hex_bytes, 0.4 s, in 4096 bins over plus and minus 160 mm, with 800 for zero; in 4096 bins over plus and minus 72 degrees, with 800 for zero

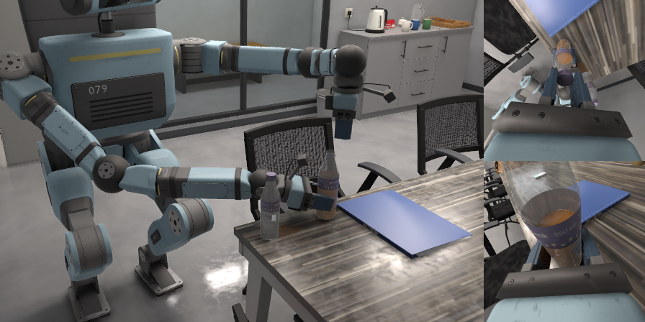R 224 597 1122, 97 22 -3, -3 0 -100, 50. L 251 410 1119, 0 100 0, -26 0 -96, 25. Camera 650, 0 40 92, 100 0 0

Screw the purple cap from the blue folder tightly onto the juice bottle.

8008017FF8008008008066A282B80A80180980CFFF
